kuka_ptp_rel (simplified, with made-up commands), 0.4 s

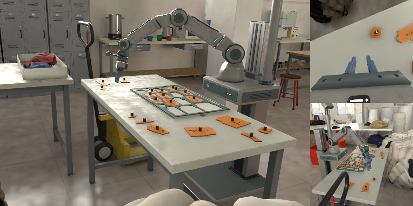R joints 26 54 -6 70 11 43 -21, 664 -328 892, 21 -6 -98, -27 -96 0, 32. Torso joints 536. Base. Camera 1275 1431 1329, -43 -85 -30, -90 44 4

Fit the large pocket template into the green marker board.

PTP_REL {A1 0.70, A2 12.82, A3 -5.13, A4 -23.28, A5 1.48, A6 5.66, A7 13.56}
